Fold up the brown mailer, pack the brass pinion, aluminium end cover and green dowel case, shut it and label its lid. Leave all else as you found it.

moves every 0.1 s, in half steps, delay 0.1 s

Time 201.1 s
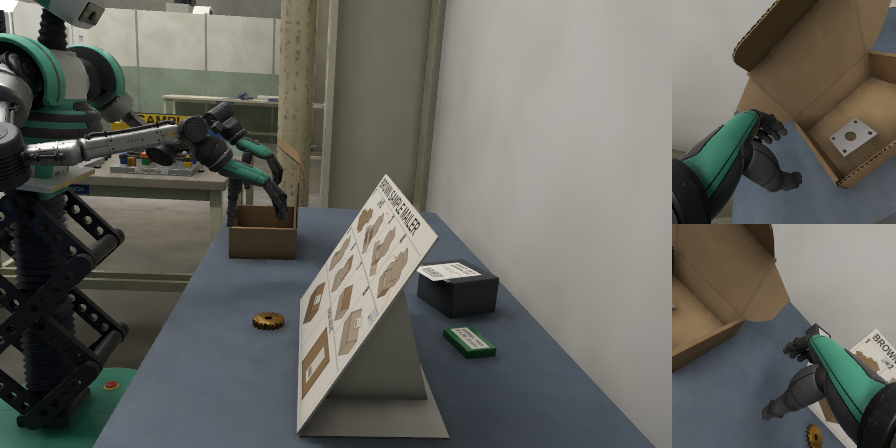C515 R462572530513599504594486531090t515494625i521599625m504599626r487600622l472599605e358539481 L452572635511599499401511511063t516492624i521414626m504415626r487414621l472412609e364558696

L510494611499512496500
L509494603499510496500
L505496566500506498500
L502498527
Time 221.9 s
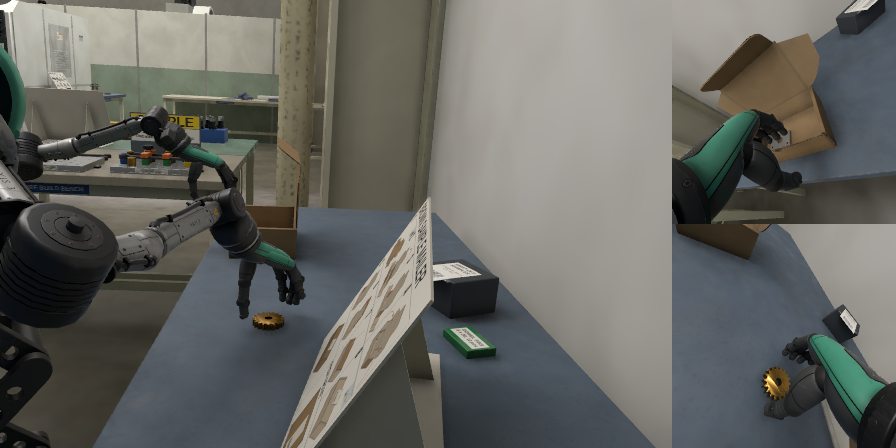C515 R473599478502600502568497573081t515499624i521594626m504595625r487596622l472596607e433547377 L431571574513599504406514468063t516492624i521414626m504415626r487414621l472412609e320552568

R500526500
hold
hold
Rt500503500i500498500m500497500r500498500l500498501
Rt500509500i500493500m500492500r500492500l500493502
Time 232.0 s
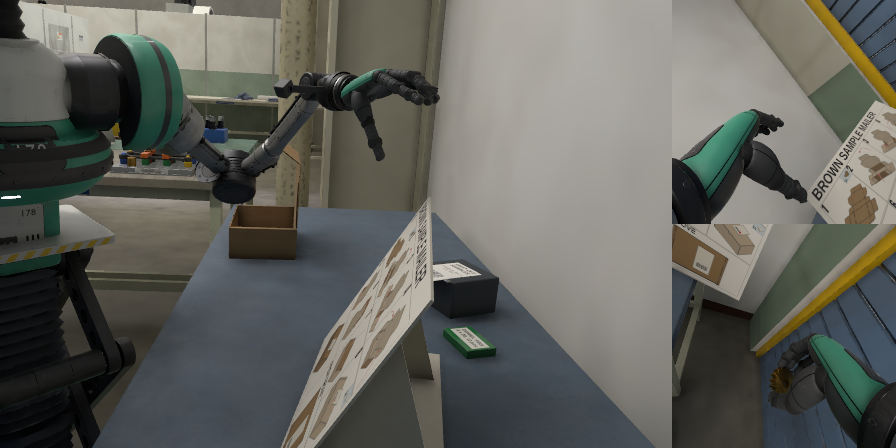C515 R427584344503600498588496453042t515515624i521568625m503575626r487570622l472567609e319542353 L524515455544567440461575554096t515512623i521394624m504394625r487393622l472395602e449553547

L590560522532514516500
L588558524532514516500
Rt498522496i500495499 L583560521531512515500
L566570512529512514500
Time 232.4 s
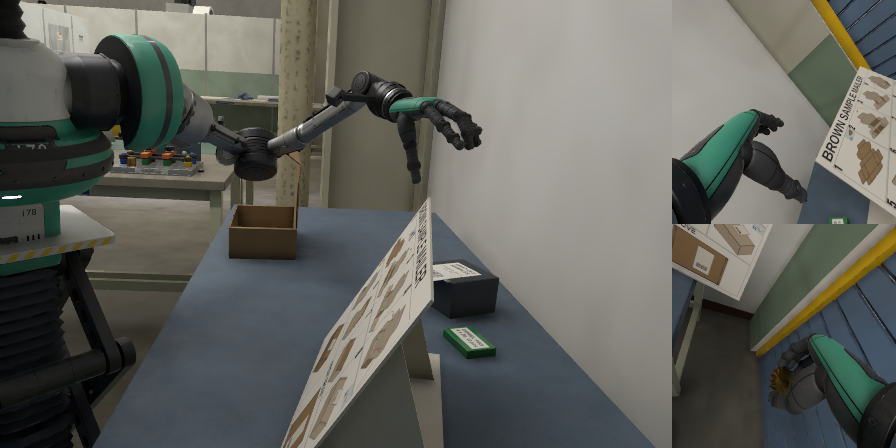C515 R427584344503600498588496453042t515515624i521568625m503575626r487570622l472567609e319542353 L542528460530583453460556573096t515512623i521394624m504394625r487393622l472395602e461539548

L545584504528510512500
L527574499522508509500
L517558498517506506500e517458495
L510544496511504503500e514452498
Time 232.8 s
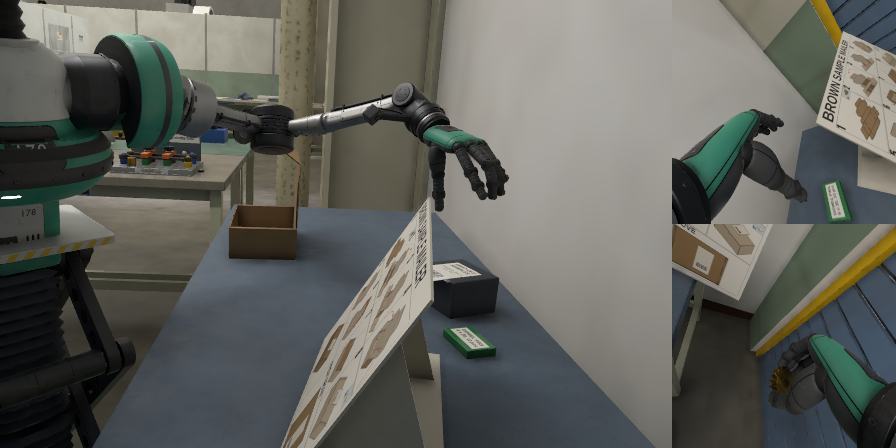C515 R427584344503600498588496453042t514515624i522568625m503576626r487571622l472567609e319542353 L552543462519593467462538584096t515512623i521394624m504394625r487393622l472395602e469526546

L509542495510504505500e514448495
L509542497510504505500e517460489
L513542502510504505500e516498482
L513550499511504506500e518536472
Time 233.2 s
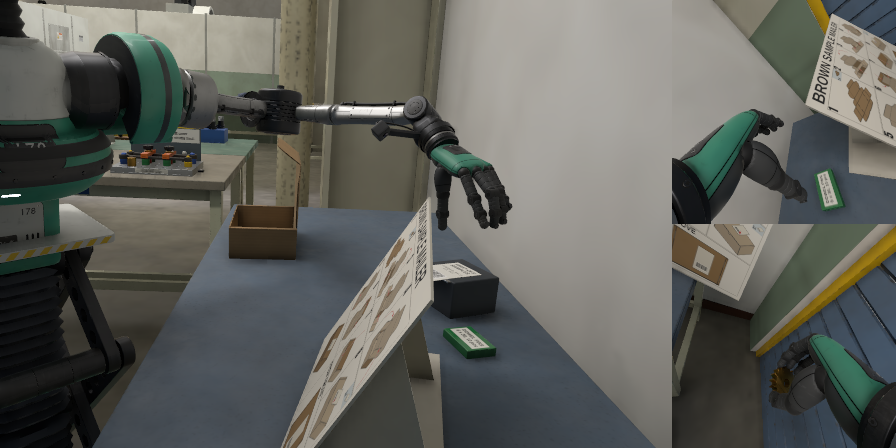C515 R427584344503600498588496453042t514515624i522568625m503576626r487571622l472567609e319541354 L554551462515595474463530588096t515512623i521394624m504394625r487393622l472395602e472517544

L510546493511506506500e518548467
L509550495513504507500e514550465
L514562495515506507500e518550452
L519586493521508510500
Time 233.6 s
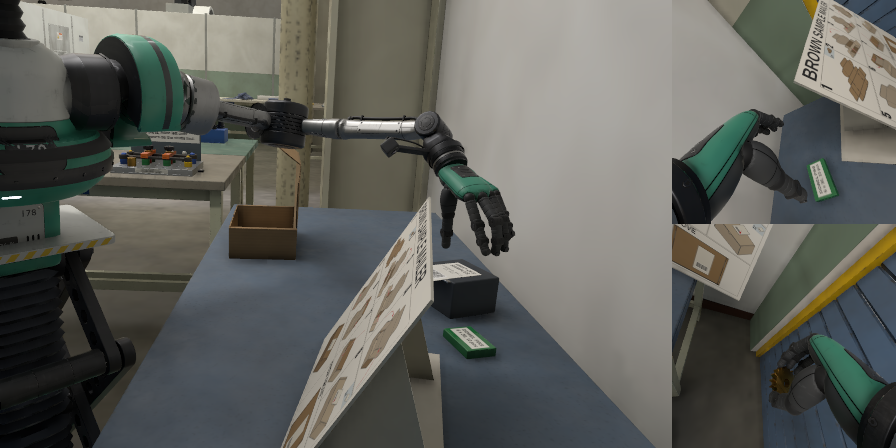C515 R427584344503600498588497453042t514515624i522568625m503576626r487571622l472567609e319542353 L556561462510598481465521591096t515512623i521394624m504394625r487393622l472395602e475525539

L521602491525510512500
L523606489528512512500
L517576492520508509500
L507536496
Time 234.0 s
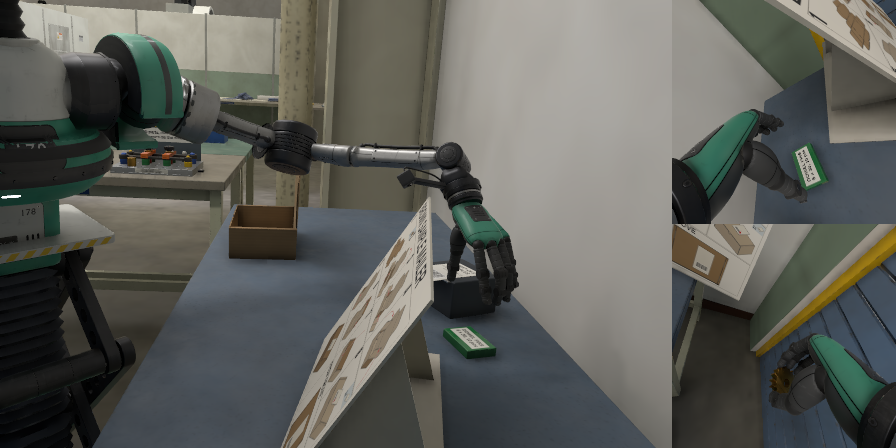C515 R427584344503600498588496453042t514515624i522568625m503576626r487571622l472567609e319541353 L561580461501600496470504595096t515512623i521394624m504394625r487393622l472395602e481535523

L500506503501500499500
hold
hold
hold
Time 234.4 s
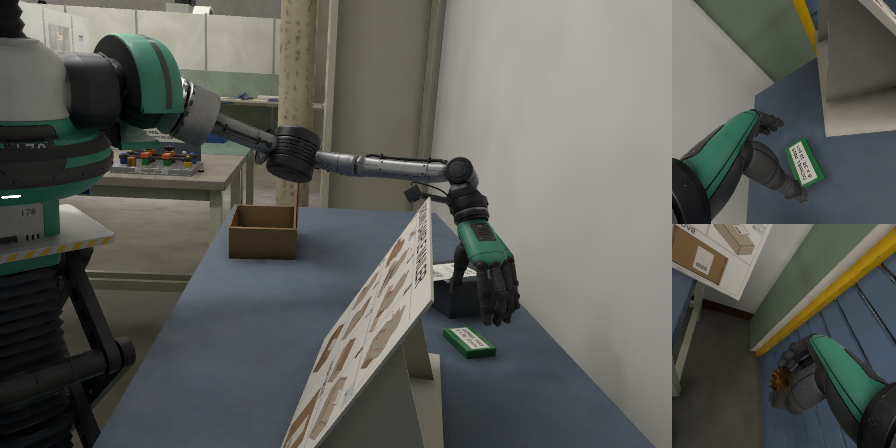C515 R427584344503600498588496453042t514515624i522568625m503576626r487571622l472567609e319541353 L561585460500600500472500596096t515512623i521394624m504394625r487393622l472395602e482536519

L503532503499500499500
L501562507496500498500
L498574507496500498500
L498558504496500498500
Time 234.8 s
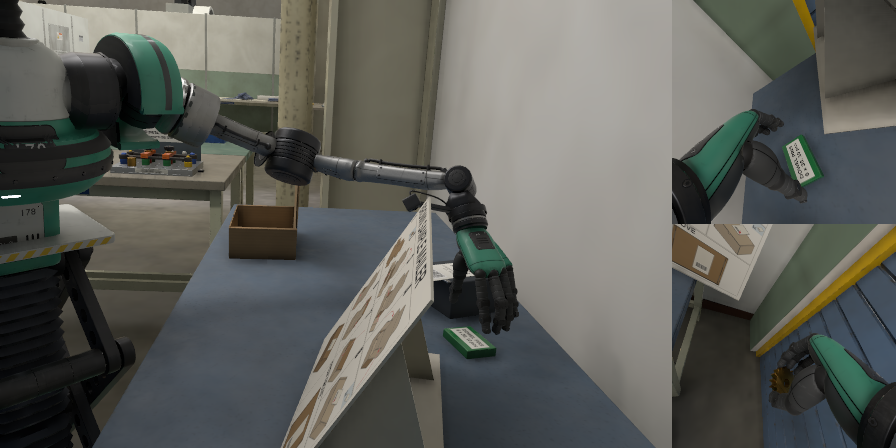C515 R427584344503600498588496453042t514515624i522568625m503576626r487571622l472567609e319541353 L562590461500600499472502596096t515512623i521394624m504394625r487393622l472395602e481538518

L500548500
L499542499
L499526499
hold
